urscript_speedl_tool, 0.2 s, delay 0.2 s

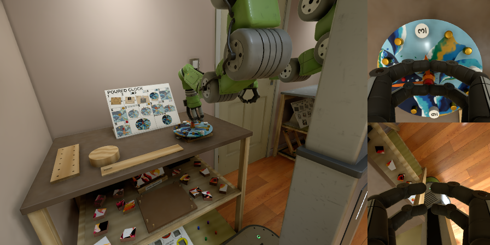R 388 259 1009, 0 100 0, 100 0 -6, 5, tips 18 -11 131, 18 10 131, -18 11 131, -18 -11 130. L 51 302 834, 13 99 8, 34 3 -94, 0, tips 18 7 131, 18 -5 130, -18 -6 123, -18 8 124. Base. Camera 1211, -2 34 94, 100 5 0

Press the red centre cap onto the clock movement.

speedl(in_tool([0.005, -0.004, 0.003, 0.00, 0.00, 0.00]), a=5) # right
rq_move(244) # right
set_thumb([0.000, 0.000, 0.000]) # right
set_index([0.000, 0.000, 0.000]) # right
set_middle([0.000, 0.000, 0.000]) # right
set_ring([0.000, 0.000, 0.000]) # right
speedl(in_tool([0.005, -0.018, -0.076, 0.00, 0.00, 0.00]), a=5) # left
rq_move(254) # left
set_thumb([0.000, 0.027, 0.006]) # left
set_index([0.000, -0.030, 0.005]) # left
set_middle([0.000, -0.030, 0.011]) # left
set_ring([0.000, 0.027, 0.007]) # left
set_base([0.000, 0.000, 0.00])
